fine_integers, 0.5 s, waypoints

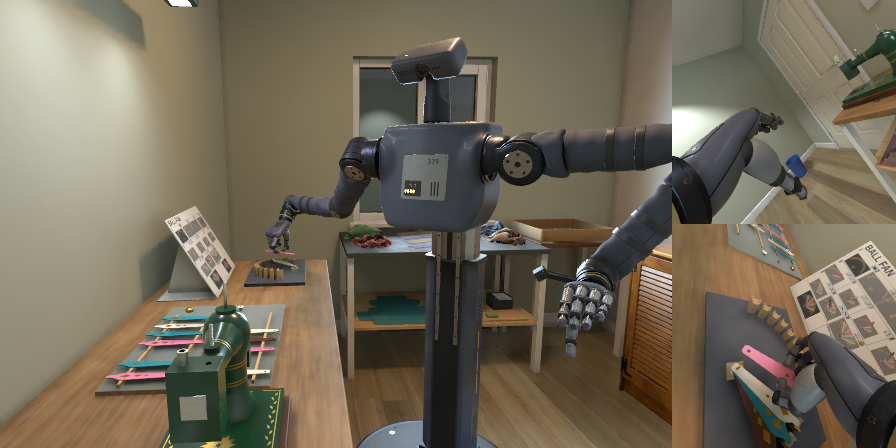R -86 -720 74, -1 0 -100, 100 4 -1, 9, tips 17 29 107, 18 63 108, 7 45 64, -10 42 57, -22 41 52. L 337 379 153, 72 0 -70, -70 0 -72, 96, tips 15 12 123, 21 -106 124, 4 -106 125, -13 -107 122, -28 -104 102. Base. Camera 1125 480 459, -79 -60 -16, -60 80 -1
-8579,-71954,7429,-21686,-22631,8,934,1707,2937,10718,1792,6277,10775,671,4465,6398,-1043,4187,5749,-2182,4128,5188,33709,37870,15288,-17532,17481,-7461,9600,1510,1202,12308,2108,-10570,12422,400,-10624,12529,-1251,-10688,12155,-2813,-10439,10221,0,0,0

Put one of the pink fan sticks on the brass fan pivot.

-9592,-72554,7273,-21690,-22601,159,0,1690,3268,10559,1790,5851,10630,671,4467,6390,-968,4132,5779,-2145,4131,5167,33754,37902,15277,-17539,17480,-7453,9600,1510,1200,12309,2108,-10567,12423,400,-10621,12530,-1251,-10689,12155,-2812,-10438,10221,39,-6,-2
